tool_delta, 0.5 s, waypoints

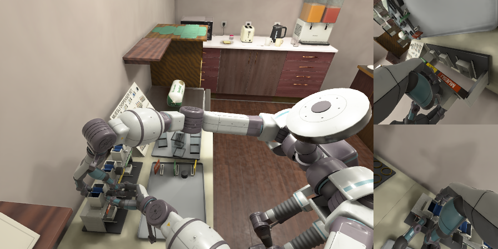R -321 672 500, 29 96 -2, -95 29 5, 100, tips 22 -3 153, 34 118 155, 9 118 154. L -281 705 496, -99 2 11, -11 -35 -93, 25, tips 22 -34 153, 33 -81 155, 9 -79 154. Base. Camera 867, 0 59 81, 100 -1 0

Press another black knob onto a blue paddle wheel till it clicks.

R500495501500500500499t500500500i500499500m500500500 L500501515500500500485t503471491i498517495m499513495
